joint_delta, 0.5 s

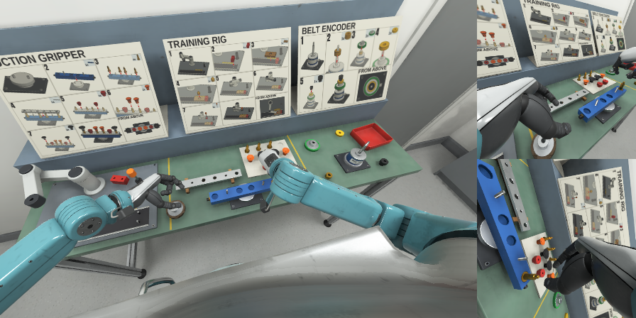R joints 15 35 -48 132 -13 -94 28, 384 -213 117, 18 -45 -87, 96 26 6, 14, tips 15 26 124, 15 67 125, 6 43 74. L joints 15 50 -43 120 50 -37 49, 370 98 112, -15 -65 -74, -98 22 0, 27, tips 15 -18 124, 16 -76 125, 6 -43 75. Torso joints 419. Base. Head -14 54. Camera 106 -18 615, 56 -14 -81, -25 -97 0

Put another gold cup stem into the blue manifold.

R454543651456628654634499t500500500i500500500m500500500 L500499499498500501499501t500500500i500500500m500499500 T501 B500500500
